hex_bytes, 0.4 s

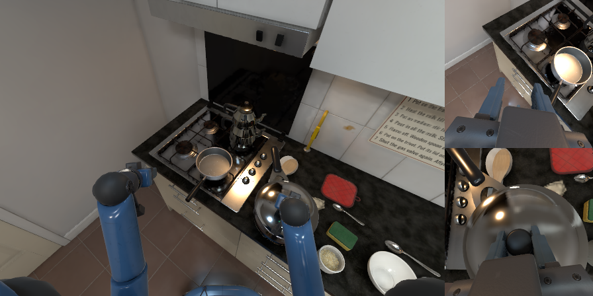R 250 697 320, 26 82 51, 89 0 -46, 41. L -259 563 363, -6 74 67, 100 0 10, 46. Base. Head 0 50. Camera 911, 0 77 64, 100 0 0

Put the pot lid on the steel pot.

8008008008008008005D0800800800800800800825800800800800800
